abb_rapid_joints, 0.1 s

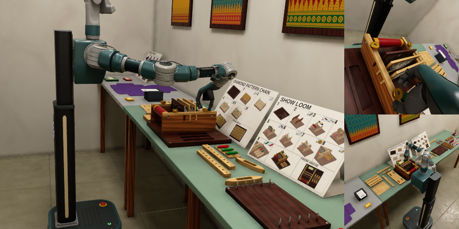R joints 79 43 -72 50 111 -109 -112, 571 -301 948, 0 0 -100, -55 84 0, 38, tips 15 20 124, 23 73 125, 6 73 125, -10 40 66, -22 39 59. Torso joints 675. Base. Camera -187 -1879 1348, 34 91 -25, 94 -33 5
MoveAbsJ [79.1,43.4,-71.7,50.0,111.0,-108.9,-111.7], vmax, fine, tool0;
g_MoveTo 37.7;
Set_thumb [14.6,20.5,124.4];
Set_index [23.4,73.2,125.1];
Set_middle [6.1,73.1,125.1];
Set_ring [-10.0,39.9,66.0];
Set_little [-21.7,39.1,59.5];
Set_torso [675.4];
Set_base [0.0,0.0,0.0];

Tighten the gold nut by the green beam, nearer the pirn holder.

MoveAbsJ [78.6,43.3,-71.8,49.8,110.6,-108.4,-111.9], vmax, fine, tool0;
g_MoveTo 37.9;
Set_thumb [14.2,20.1,124.7];
Set_index [23.5,73.7,125.0];
Set_middle [5.5,73.4,125.1];
Set_ring [-10.0,40.0,65.9];
Set_little [-21.5,38.7,59.1];
Set_base [0.0,0.1,0.0];
